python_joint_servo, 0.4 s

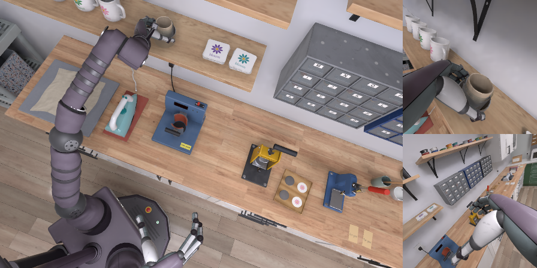R joints -60 -24 9 98 -55 82 112, 352 -115 694, 53 63 -57, 77 -64 1, 114, tips 15 -24 137, 21 109 141, 4 109 141, -13 110 136, -28 111 118. L joints 2 25 0 36 125 -63 -82, 747 442 572, 80 1 -59, 2 -100 0, 80, tips 15 8 141, 20 -88 141, 3 -87 140, -13 -86 136, -27 -87 121. Torso joints 588. Camera 380 -126 1302, 28 20 -94, 76 -64 9
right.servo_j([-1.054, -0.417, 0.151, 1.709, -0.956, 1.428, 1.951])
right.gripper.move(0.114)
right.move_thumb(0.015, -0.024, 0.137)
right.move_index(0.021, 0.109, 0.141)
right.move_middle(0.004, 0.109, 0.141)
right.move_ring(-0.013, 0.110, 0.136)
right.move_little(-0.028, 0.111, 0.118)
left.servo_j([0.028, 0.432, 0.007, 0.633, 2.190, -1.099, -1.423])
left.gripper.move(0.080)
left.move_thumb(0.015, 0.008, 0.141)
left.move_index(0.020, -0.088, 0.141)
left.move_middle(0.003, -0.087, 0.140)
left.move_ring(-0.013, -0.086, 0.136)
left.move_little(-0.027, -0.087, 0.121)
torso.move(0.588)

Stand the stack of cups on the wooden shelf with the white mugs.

right.servo_j([-1.054, -0.418, 0.151, 1.710, -0.955, 1.429, 1.951])
left.servo_j([0.056, 0.444, 0.016, 0.634, 2.209, -1.063, -1.434])
left.gripper.move(0.065)
left.move_thumb(0.016, -0.031, 0.142)
left.move_index(0.020, -0.064, 0.137)
left.move_middle(0.004, -0.074, 0.138)
left.move_ring(-0.012, -0.078, 0.135)
